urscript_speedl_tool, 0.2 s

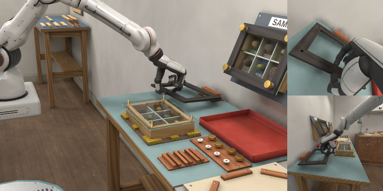R 121 512 1469, 1 100 0, 92 -1 39, 13, tips 23 42 154, 28 89 157, 9 64 89, -14 60 80, -31 60 72. Base. Camera 555, 0 33 94, 100 -1 0

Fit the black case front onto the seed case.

speedl(in_tool([0.000, -0.001, -0.005, 0.00, 0.00, 0.00]), a=5)
rq_move(255)
set_thumb([0.000, 0.000, 0.000])
set_index([0.000, 0.000, 0.000])
set_middle([0.000, 0.000, 0.000])
set_ring([0.000, 0.000, 0.000])
set_little([0.000, 0.000, 0.000])
set_base([0.000, 0.000, 0.00])
